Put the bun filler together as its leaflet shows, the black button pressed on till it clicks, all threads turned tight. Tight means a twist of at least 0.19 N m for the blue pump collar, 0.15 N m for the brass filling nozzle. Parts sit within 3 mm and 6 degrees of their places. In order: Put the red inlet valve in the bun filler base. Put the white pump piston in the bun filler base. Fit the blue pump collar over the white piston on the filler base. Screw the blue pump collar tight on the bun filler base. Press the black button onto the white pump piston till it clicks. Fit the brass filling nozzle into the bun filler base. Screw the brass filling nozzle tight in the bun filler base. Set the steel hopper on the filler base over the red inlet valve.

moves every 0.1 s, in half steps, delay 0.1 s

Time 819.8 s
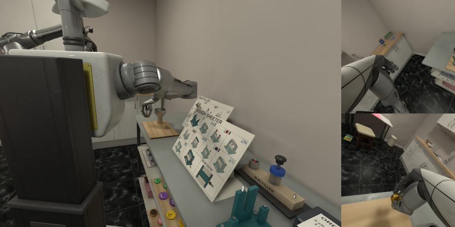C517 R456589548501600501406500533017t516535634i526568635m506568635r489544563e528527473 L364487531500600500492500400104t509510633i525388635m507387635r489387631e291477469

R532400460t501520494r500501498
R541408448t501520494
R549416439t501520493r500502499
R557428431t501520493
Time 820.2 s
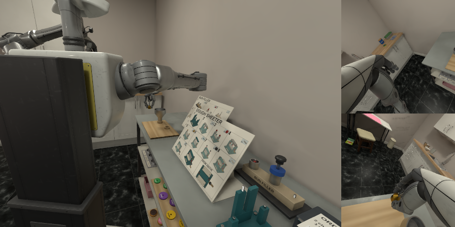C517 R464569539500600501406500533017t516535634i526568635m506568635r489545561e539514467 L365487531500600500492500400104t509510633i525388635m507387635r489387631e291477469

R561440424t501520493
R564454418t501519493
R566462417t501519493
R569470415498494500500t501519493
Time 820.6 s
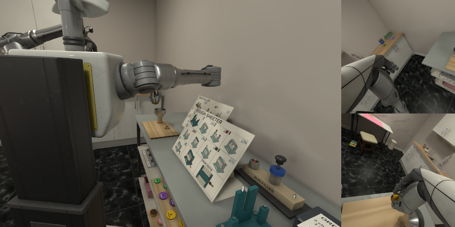C517 R477557523500600501406500533017t516535634i526568635m506568635r489547560e553505452 L365487531500600500492500400104t509510633i525388635m507387635r489387631e291477469

R569474413498488500500t501519493
R572476412498480502500t501519493
R572476412498474502500t501519493
R569478413498470500500t501519493
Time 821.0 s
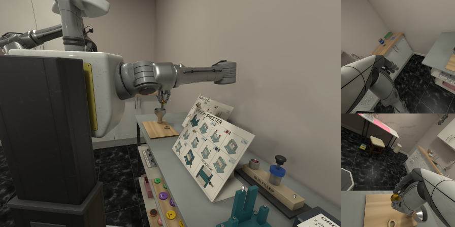C517 R494551503500600501402499521017t516535634i526568635m506568635r489547560e565498428 L365487531500600500492500400104t509510633i525388635m507387635r489387631e291477469

R569480413498466500500t501519493
R571482414498466500500t501519494
R571482414498466500500t500519494m501492497
R571482414498466500500t500519494
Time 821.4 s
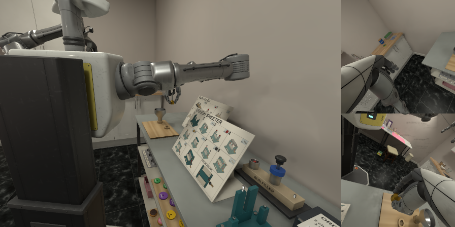C517 R507547487500600502400500500017t516535634i526568635m506568635r489547560e568493415 L365487531500600500492500400104t509510633i525388635m507387635r489387631e291477469

R572484412496466499500t500519493
R572484412496466499500t501520493
R571484414498464500500t501520493
R571486414498464500500t501519493
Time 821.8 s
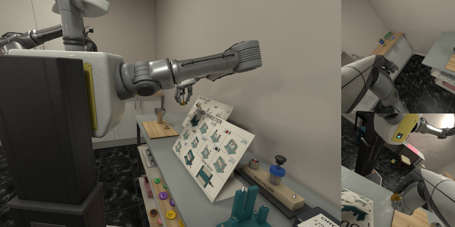C517 R523544469500600501403500475017t516535634i526568635m507568635r489547560e568484399 L365487531500600500492500400104t509510633i525388635m507387635r489387631e291477469

R571488414498466500500t501519493
R572488412498466500500t501519493
R572488412498466500500t501519493
R572488412498466500500t501519493e480466454
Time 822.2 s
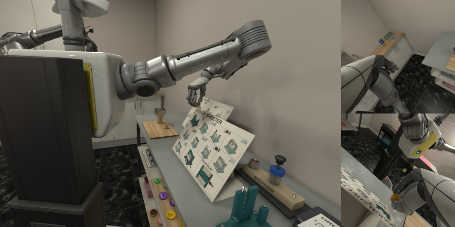C517 R538542450499600501413500451017t516535634i526568635m507568635r489547560e564472386 L365487531500600500492500400104t509510633i525388635m507387635r489387631e291477469

R572488412498466500500t501519493
R571490414498466498500t501519494
R573492412498466498500t501519494
R573492412498466498500t501519494
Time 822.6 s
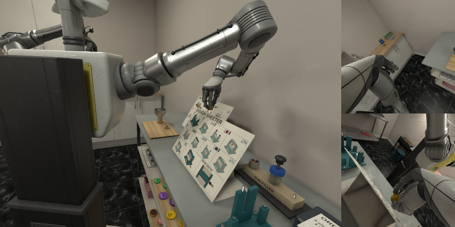C517 R554540432499600501427500431017t516535634i526568635m507568635r489547560e559464375 L365487531500600500492500400104t509510633i525388635m507387635r489387631e291477469

R572492412496464499500t501519493
R571494414496466499500t501519493
R573494414498466498500t501519493
R573494412500466498500t501519494i497488496
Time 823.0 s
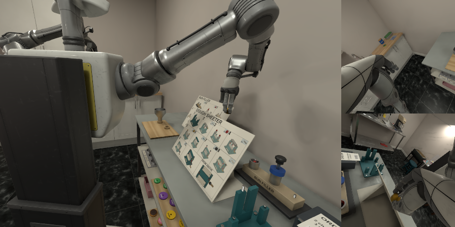C517 R570539414499600500447499415017t516535633i526568635m507568635r489547560e553457367 L365487531500600500492500400104t509510633i525388635m507387635r489387631e291477469

R572496412498466498500t501519494e478488470
R573498412498466498500t501519494
R573500412498464498500t501520493
R573502412498464498500t501520493
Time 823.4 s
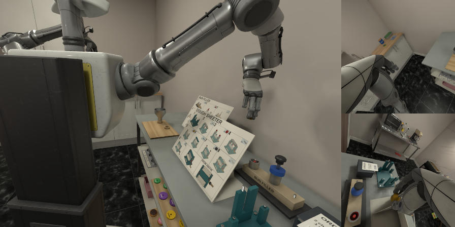C517 R586539396499600501469500405017t516534634i526568635m507568635r489547560e547454360 L365487531500600500492500400104t509510633i525388635m507387635r489387631e291477469

R573506414498466498500t501520493
R571518416498466498500t501519493
R568532417498466498500t501519493
R563550424498466498500t501519494e507518487
